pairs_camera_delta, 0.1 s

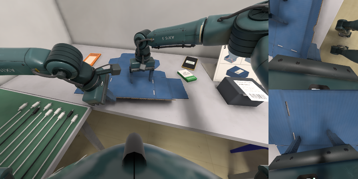R 36 -52 550, 0 70 71, -98 12 -12, 90. L -85 35 400, 33 46 82, -2 87 -49, 0. Base. Head 0 45. Camera 365, 0 -71 -70

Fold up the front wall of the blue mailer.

R: position x=+1 y=+19 z=+12 rotation rx=-1.5 ry=+0.0 rz=+0.0 grip=+1 | L: position x=+2 y=-33 z=+16 rotation rx=-0.5 ry=-0.4 rz=-0.4 grip=+1 | base forward=+0 left=+0 turn_left=+0.0
